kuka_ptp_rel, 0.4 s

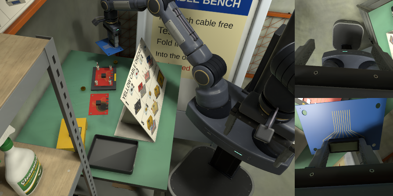R joints 90 35 3 55 -3 70 -75, 72 -772 172, 0 1 -100, -23 -97 -1, 55. L joints -32 25 3 55 -19 111 29, 437 90 510, 0 0 -100, 0 -100 0, 110. Torso joints 577. Base. Camera 828 98 987, -52 -42 -74, -66 75 4

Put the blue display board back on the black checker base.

R: PTP_REL {A1 -10.69, A2 -1.15, A3 -4.79, A4 12.36, A5 0.17, A6 -11.13, A7 28.41}
R: GRIP(45.0)
